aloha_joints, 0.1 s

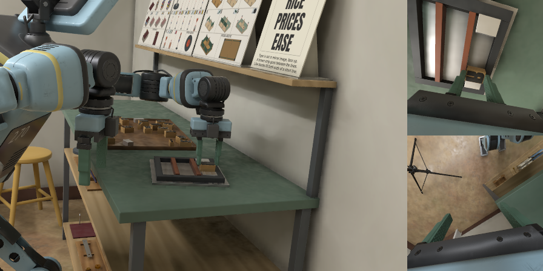R joints 141 71 -91 131 -75 98 -119, 380 -305 118, 0 0 -100, 0 100 0, 110. L joints 120 16 -80 72 84 -98 -24, 606 81 53, 0 0 -100, 98 19 0, 41. Torso joints 319. Base. Camera 625 -1198 410, -3 98 -22, 100 5 8
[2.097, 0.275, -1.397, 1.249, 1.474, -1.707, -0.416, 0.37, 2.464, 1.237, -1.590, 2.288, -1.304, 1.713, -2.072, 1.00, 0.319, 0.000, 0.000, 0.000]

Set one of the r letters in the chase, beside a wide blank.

[2.090, 0.270, -1.400, 1.240, 1.466, -1.699, -0.420, 0.28, 2.464, 1.237, -1.590, 2.288, -1.304, 1.713, -2.072, 1.00, 0.319, 0.000, 0.000, 0.000]
